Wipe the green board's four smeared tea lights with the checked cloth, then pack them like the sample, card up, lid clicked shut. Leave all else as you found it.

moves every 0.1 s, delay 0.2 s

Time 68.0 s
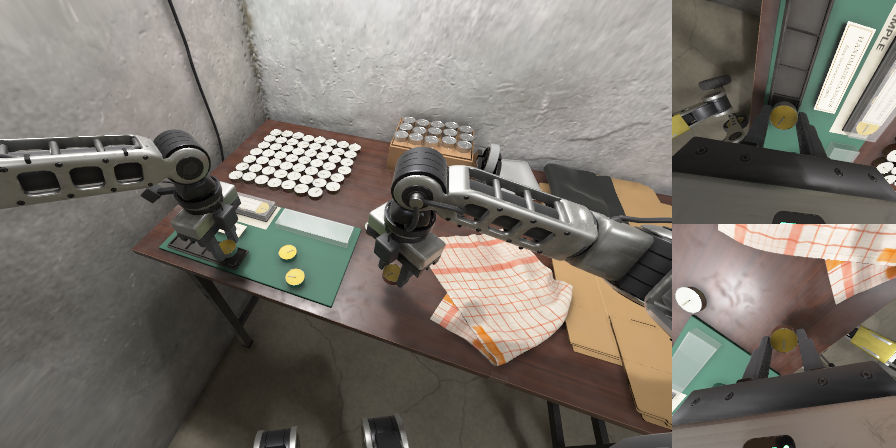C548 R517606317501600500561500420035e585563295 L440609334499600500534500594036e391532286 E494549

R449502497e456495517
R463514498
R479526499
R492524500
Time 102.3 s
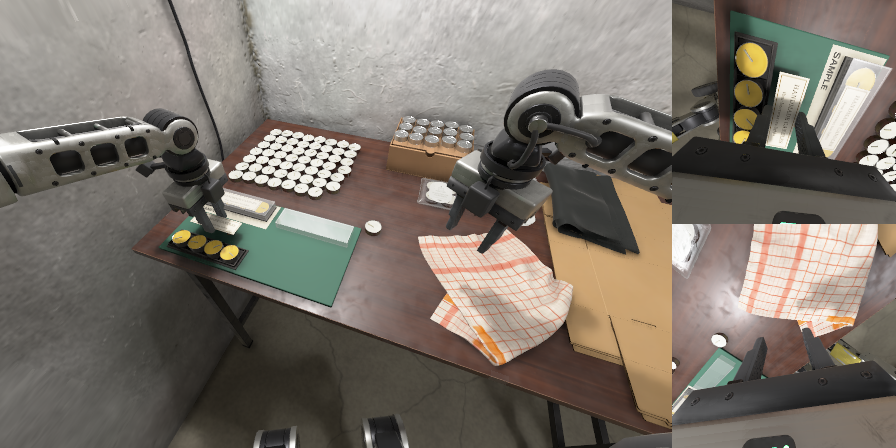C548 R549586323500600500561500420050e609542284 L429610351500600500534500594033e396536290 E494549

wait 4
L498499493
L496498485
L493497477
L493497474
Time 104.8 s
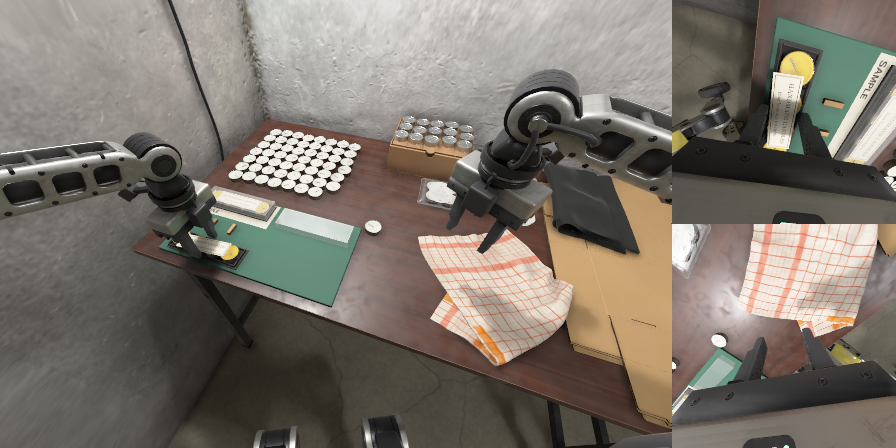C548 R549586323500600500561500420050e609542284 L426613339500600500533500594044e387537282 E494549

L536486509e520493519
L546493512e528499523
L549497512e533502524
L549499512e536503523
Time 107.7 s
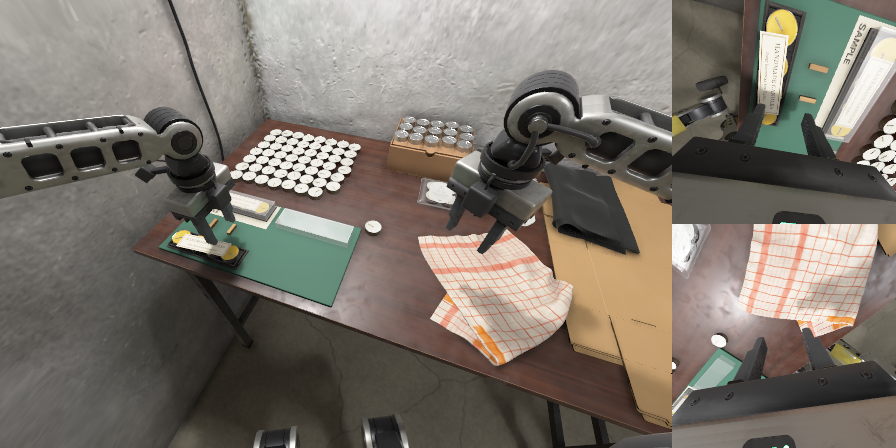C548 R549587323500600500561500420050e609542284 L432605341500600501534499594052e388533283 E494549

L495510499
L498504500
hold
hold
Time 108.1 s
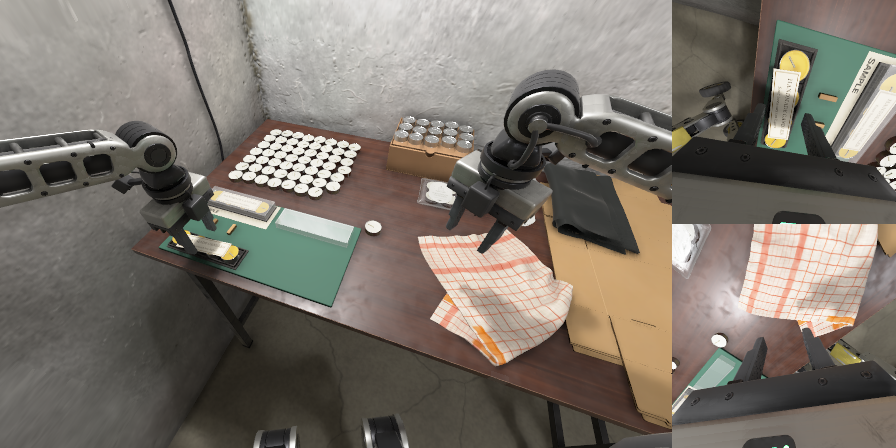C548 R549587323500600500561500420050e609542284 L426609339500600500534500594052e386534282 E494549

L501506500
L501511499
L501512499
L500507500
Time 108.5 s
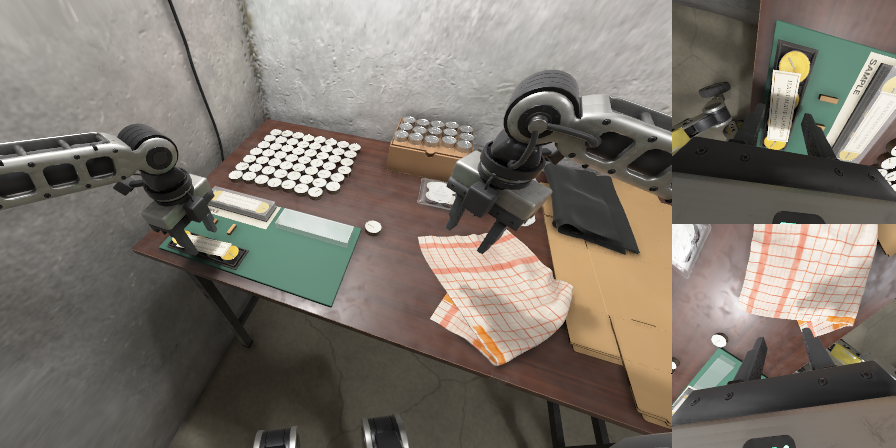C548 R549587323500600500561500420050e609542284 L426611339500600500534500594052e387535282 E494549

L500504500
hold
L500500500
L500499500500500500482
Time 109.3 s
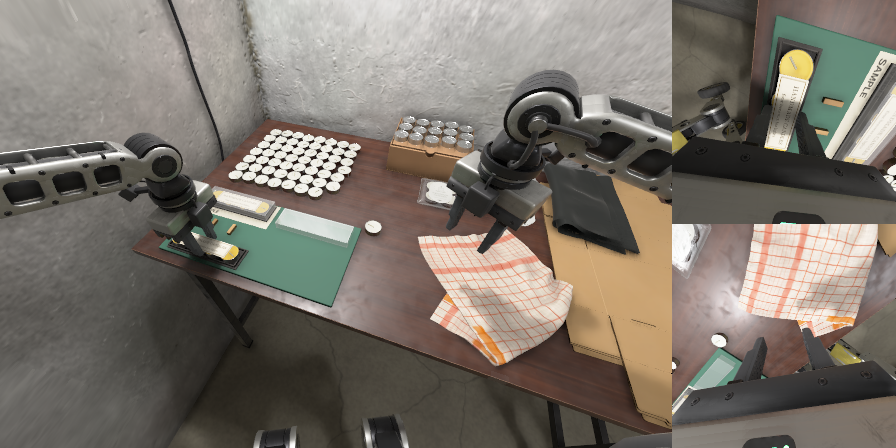C548 R549587323500600500561500420050e609542284 L426613339500600500534500594034e387536282 E494549

hold
hold
hold
L500498500
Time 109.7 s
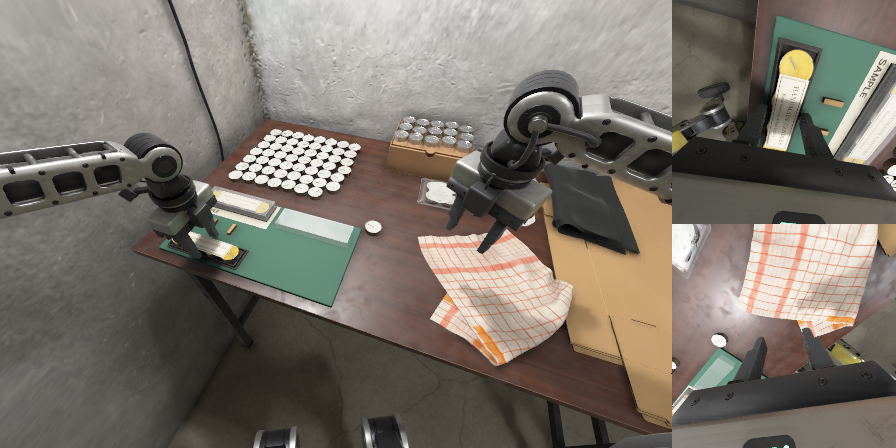C548 R549587323500600500561500420050e609542284 L426613339500600500534500594047e387536282 E494549

L500489500
L503480501500500500517
L518480505
L535486509
L546493511e528499524
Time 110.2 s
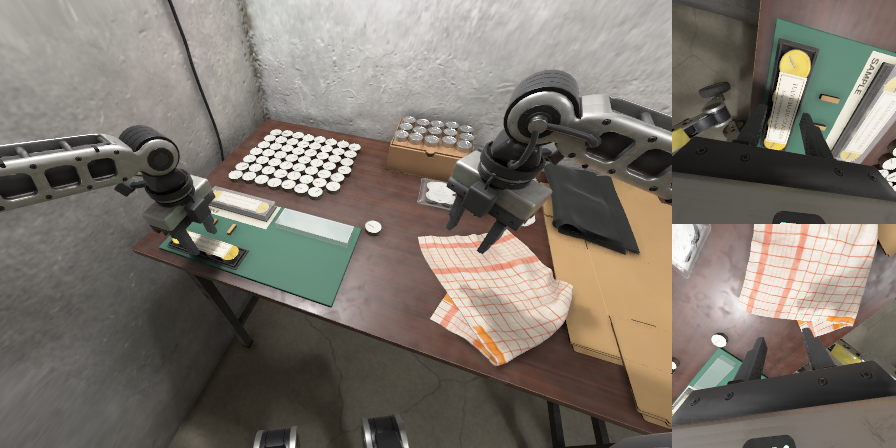C548 R549587323500600500561500420050e609542284 L426609339500600500534500594055e387535282 E494549

L549497512e534500526
L550499513e537501525
L550500513e538501522
L550500512
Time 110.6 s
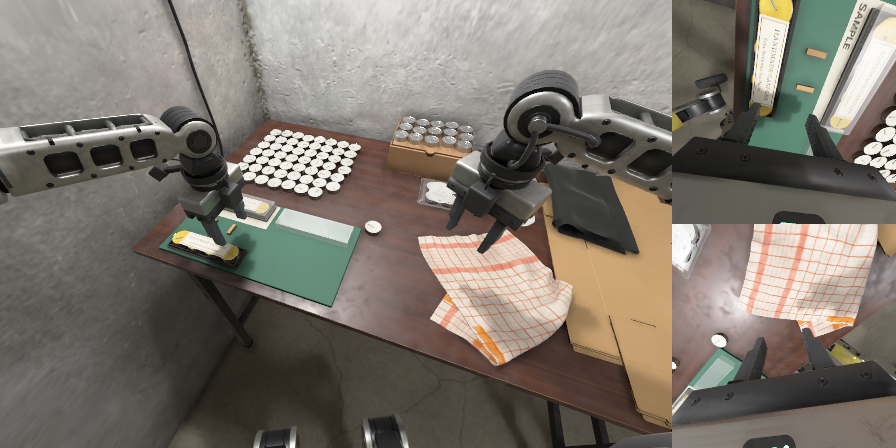C548 R549587323500600500561500420050e609543284 L447605344500600500534500594064e401534293 E494549

L550499512
L549499512
L546499512
L537500509
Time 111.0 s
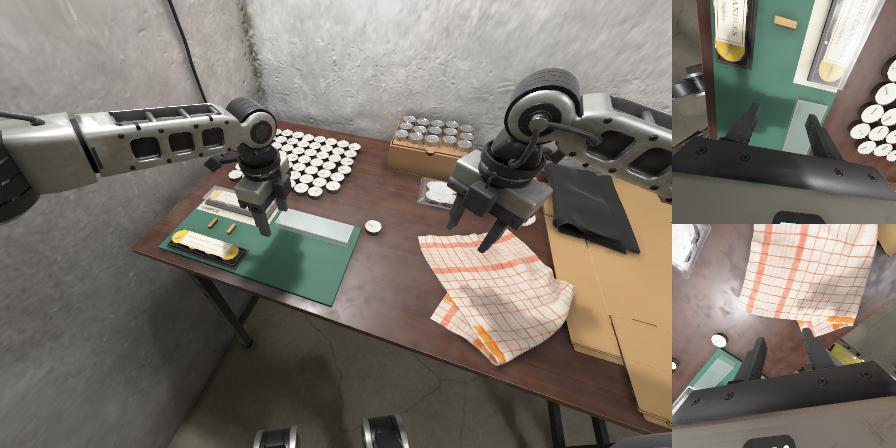C548 R549586323500600500561500420050e609542284 L465605349500600500534500594064e415535299 E494549

L525500506
L512500503
L504500501
hold
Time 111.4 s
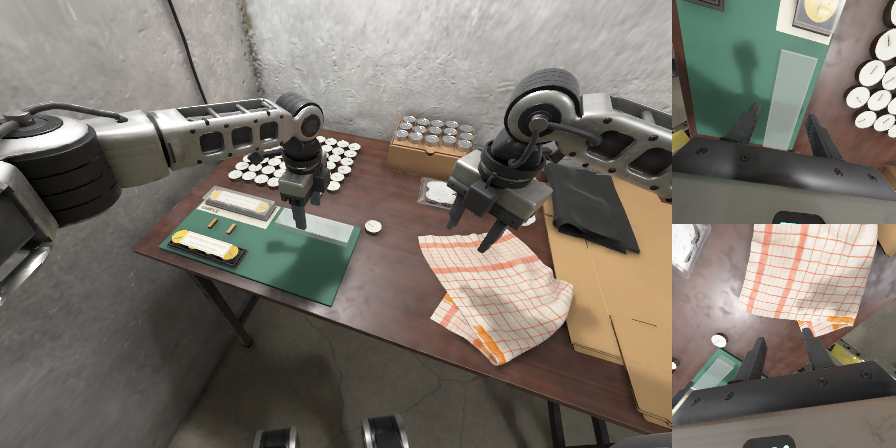C548 R549586323500600500561500420050e609542284 L482604353500600500534500594064e432536303 E494549

hold
L500508500
L501516500
L501520499
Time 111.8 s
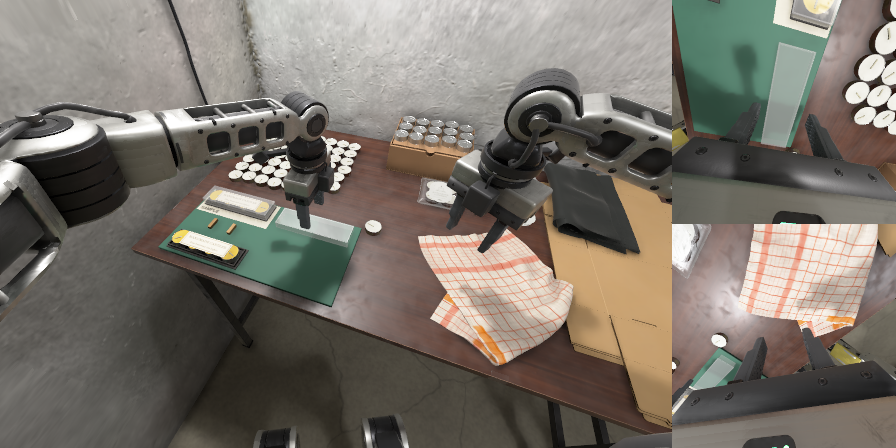C548 R549586323500600500561500420050e609542284 L482605353500600500534500594064e432537303 E494549

L501520499e505507499
L500515500
L501509500
L500504500
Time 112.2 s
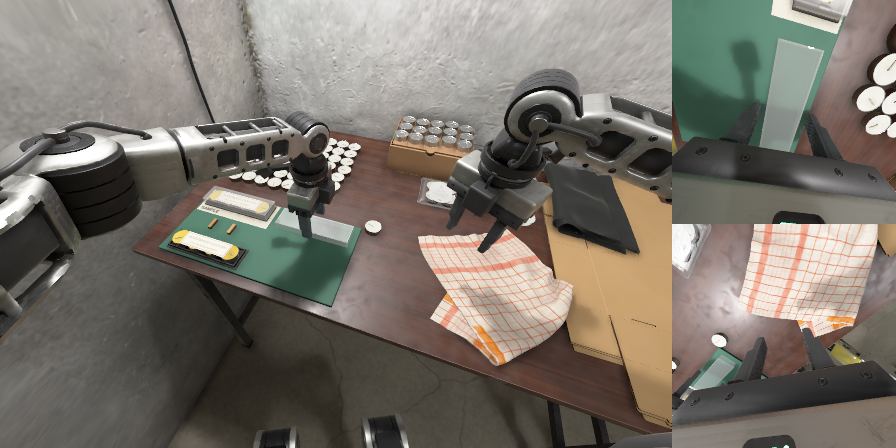C548 R549586323500600500561500420050e609542284 L483613353500600500534500594064e433540303 E494549

hold
hold
L500499500500500500482
hold
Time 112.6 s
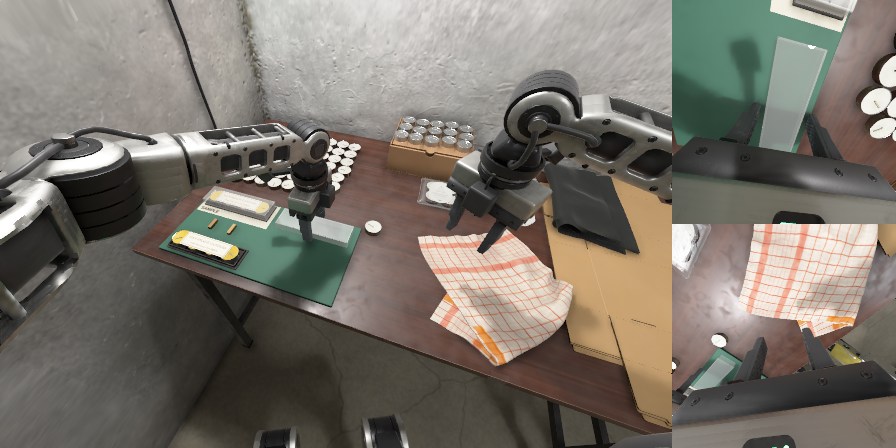C548 R549587323500600500561500420050e609542284 L483615353500600500534500594064e434541302 E494549

L500500500
hold
hold
L500500500500500500496
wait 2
L498489499
L494478498
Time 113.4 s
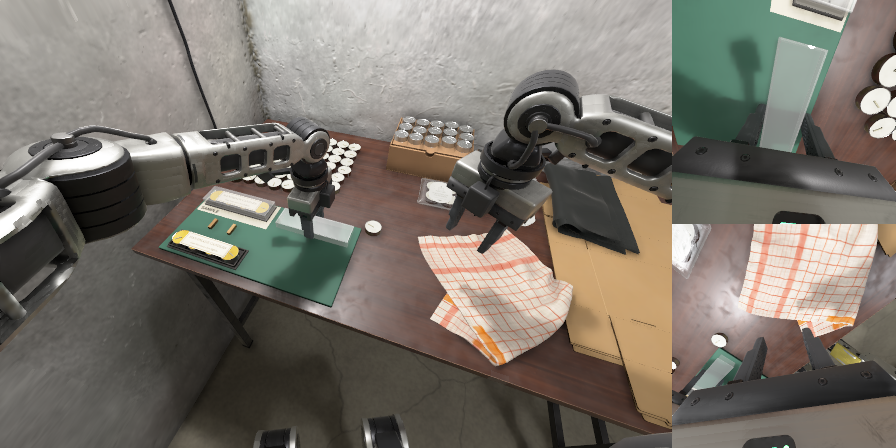C548 R549587323500600500561500420050e609542284 L483615353500600500534500594049e434541302 E494549

L479475495
L464480491
L453489489e454489491
L449496488
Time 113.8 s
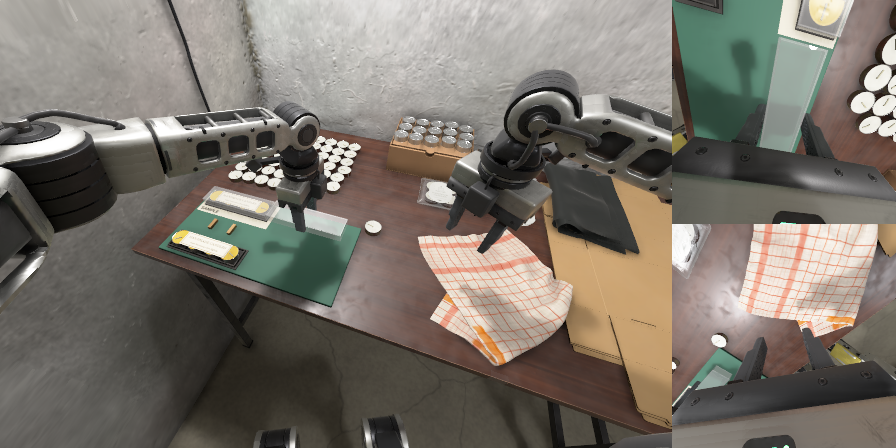C548 R549587323500600500561500420050e609542284 L474606351500600501534499594049e423537302 E494549

L448501487
L448501488
L449501488
L449500488e464496477
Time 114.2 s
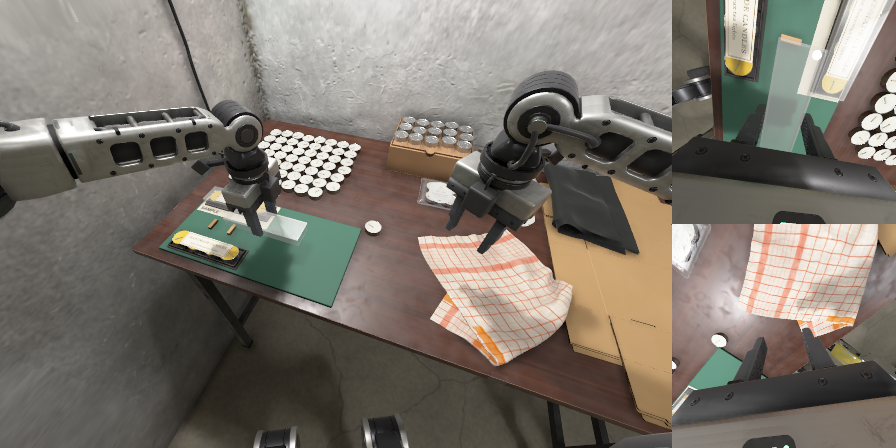C548 R549587323500600500561500420050e609542284 L452605345500600501534499594049e403535294 E494549

L450500488e466494475
L453501489e471496476
L466507491e481500483
L480511495
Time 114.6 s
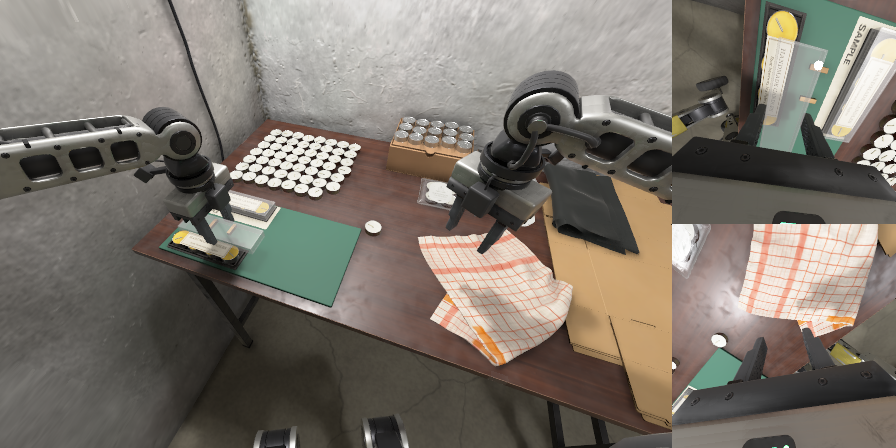C548 R549587323500600500561500420050e609542284 L434605341500600501534499594049e392533287 E494549

L492509498
hold
hold
hold
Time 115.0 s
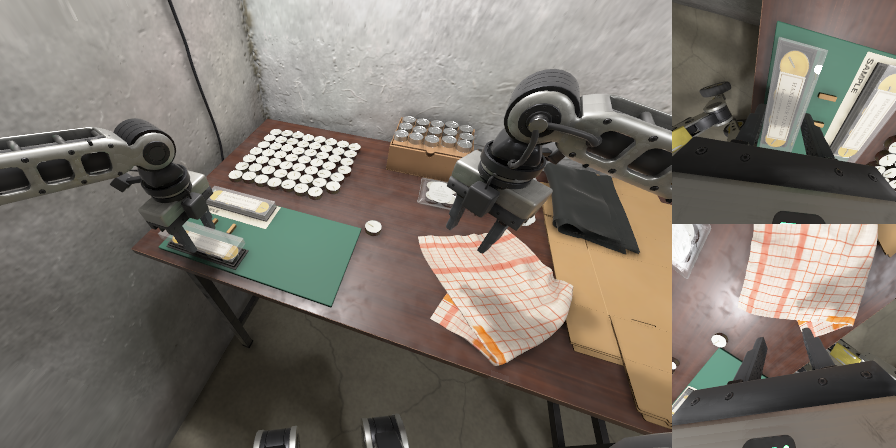C548 R549586323500600500561500420050e609542284 L426608339500600500534500594049e386534281 E494549

L500506500
L500512500
L500512500
L500508500
L500506500
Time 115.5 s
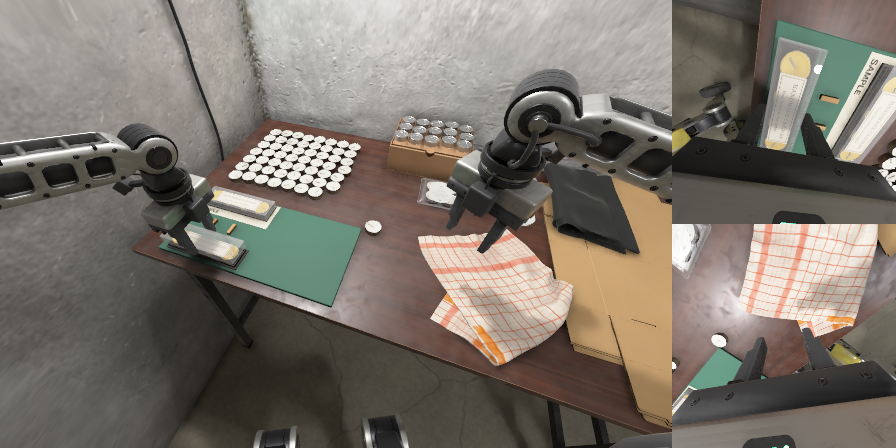C548 R549586323500600500561500420050e609542284 L426611339500600500534500594049e387535282 E494549

L500505500
L500503500
hold
hold
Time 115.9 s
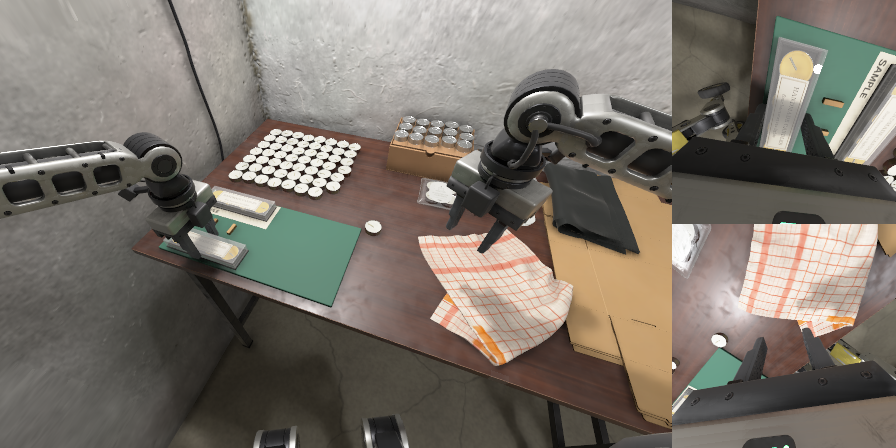C548 R549586323500600500561500420050e609542284 L426613339500600500534500594049e387536282 E494549

hold
L500501500500500500510
L500501500500500500509
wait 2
L500499500
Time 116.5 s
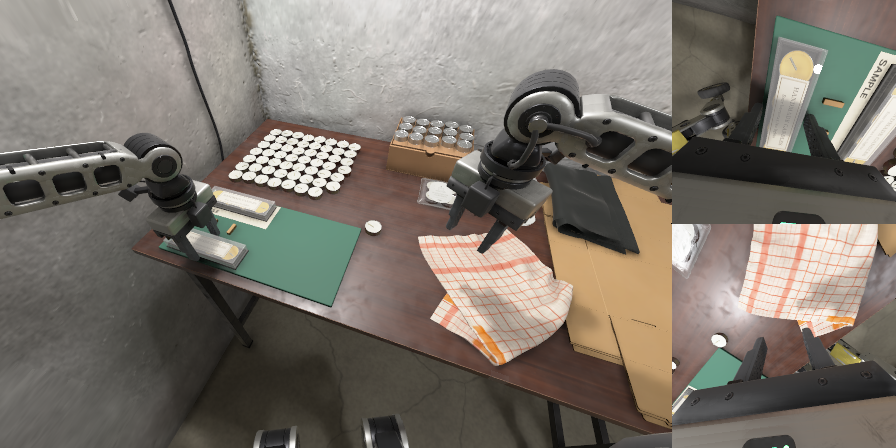C548 R549586323500600500561500420050e609542284 L426614339500600500534500594059e387536282 E494549

L500494500
L500489500
L500487500
L500489500
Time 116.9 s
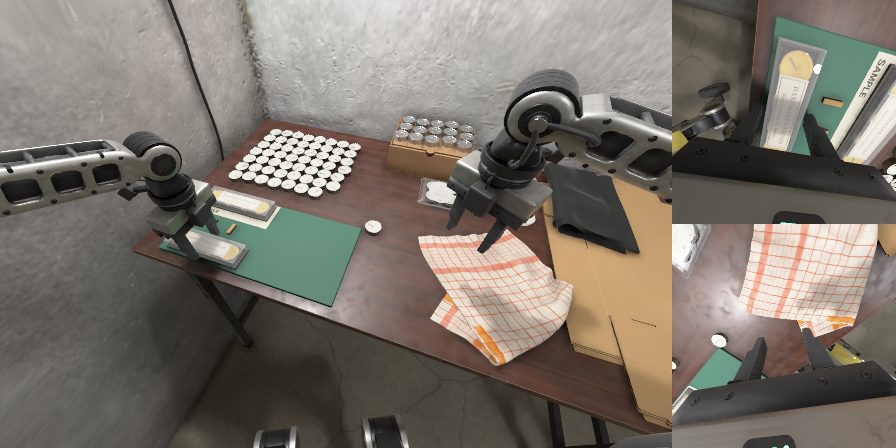C548 R549586323500600500561500420050e609542284 L426611339500600500534500594058e387535282 E494549

L500493500
L500497500
hold
L500500500500500500468
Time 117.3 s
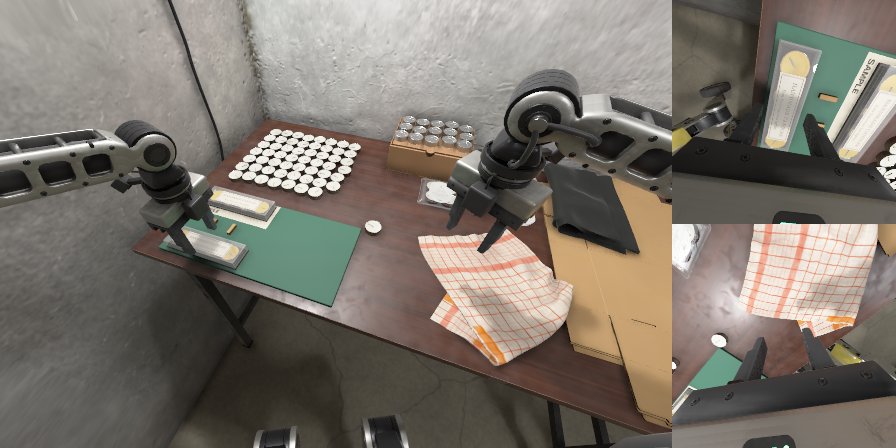C548 R549586323500600500561500420050e609542284 L426608339500600500534500594058e386534281 E494549

hold
hold
hold
L500501500
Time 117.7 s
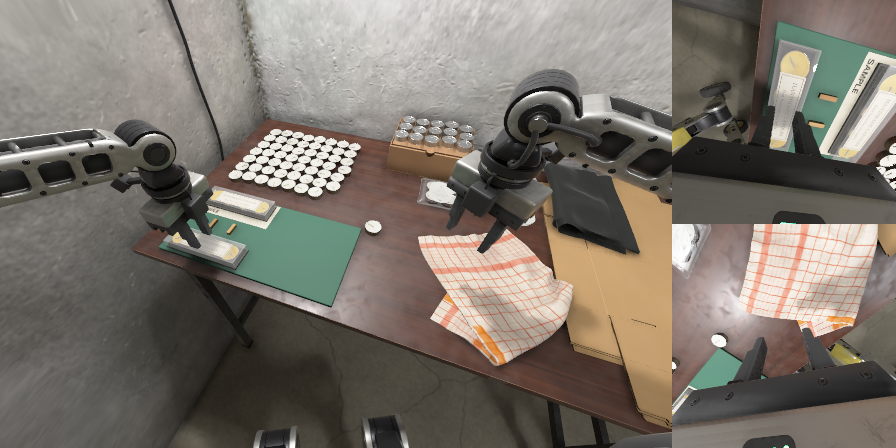C548 R549586323500600500561500420050e609542284 L426608339500600500534500594026e386534281 E494549

L500505500
L500510500
L500511500
L500510500
L500512500
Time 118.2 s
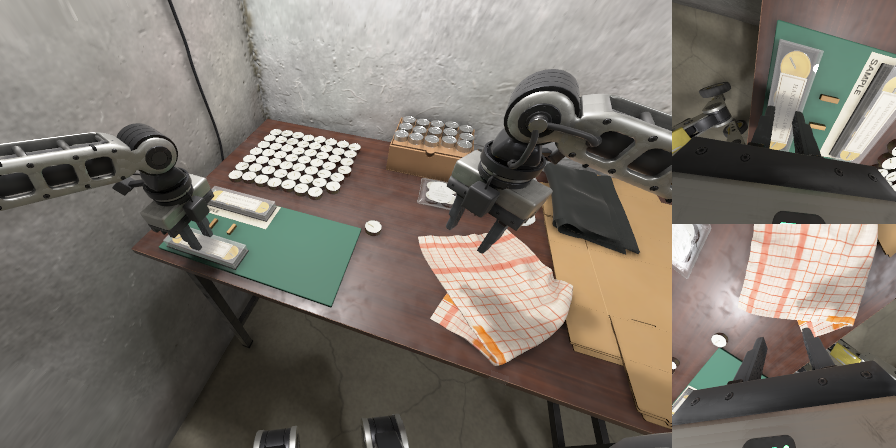C548 R549586323500600500561500420050e609542284 L426611339500600500534500594026e387536282 E494549

L500515500
hold
hold
hold
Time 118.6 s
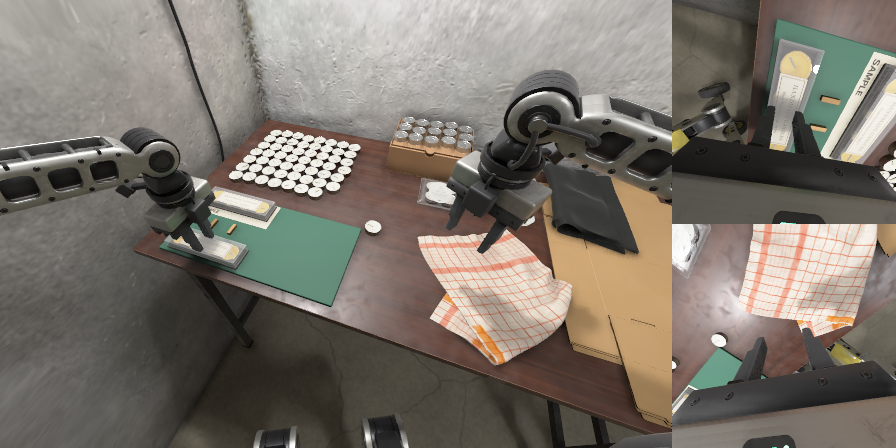C548 R549587323500600500561500420050e608542284 L426611339500600500534500594026e387536282 E494549

L500503500
L500489500500500500540e498490500
L501470498500500500540
L501453493500500500540
L502454481500500499540
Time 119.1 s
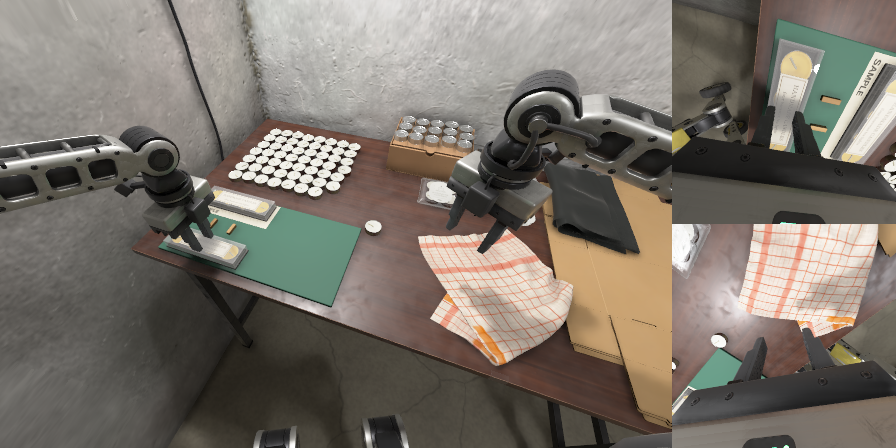C548 R549586323500600499561500420050e609542283 L426610339500600500534500594026e387534281 E494549

L502461472500500500540
L502471473500500500527
L502480481
L501490490
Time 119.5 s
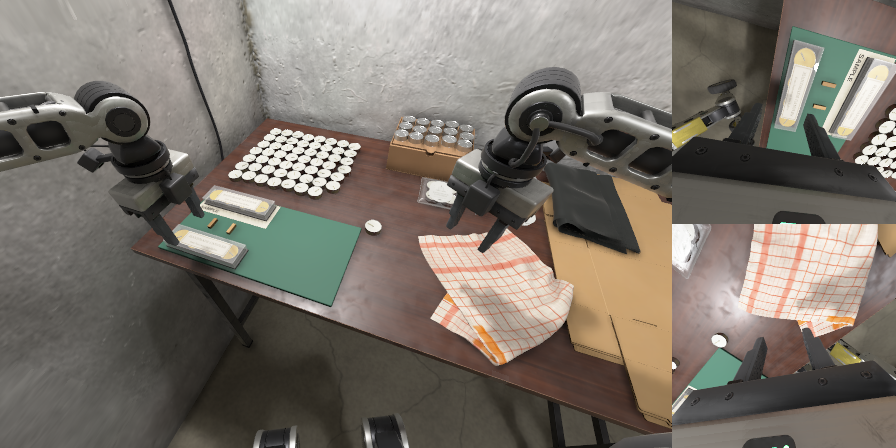C548 R549586323500600500561500420050e609542284 L427591332500600500534500594066e381526276 E494549

hold
hold
hold
hold
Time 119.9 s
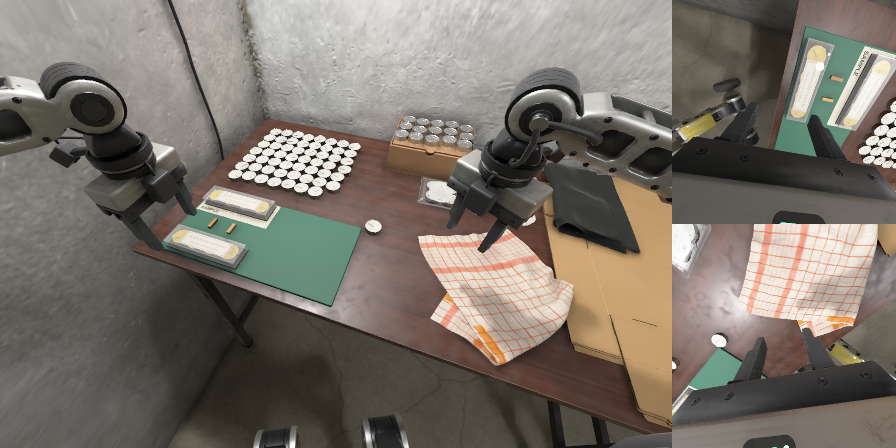C548 R549586323500600500561500420050e609542284 L427586326500600500534500594070e379525273 E494549

hold
hold
hold
hold
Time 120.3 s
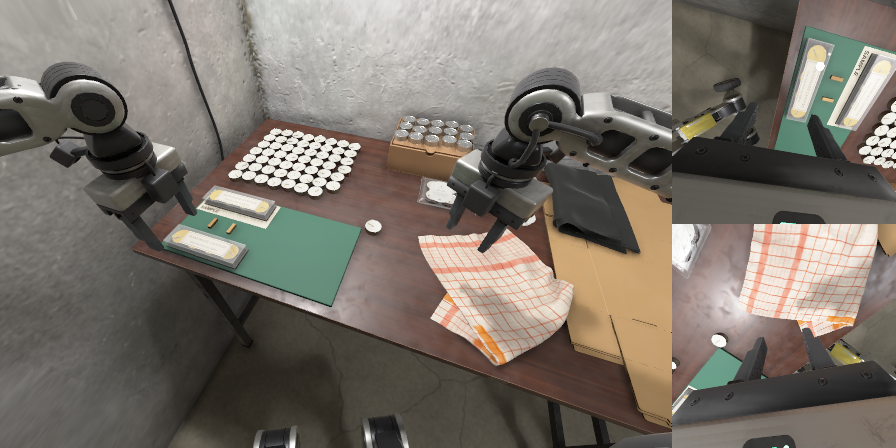C548 R549586323500600500561500420050e609542284 L427586326500600500534500594070e379525273 E494549

hold
hold
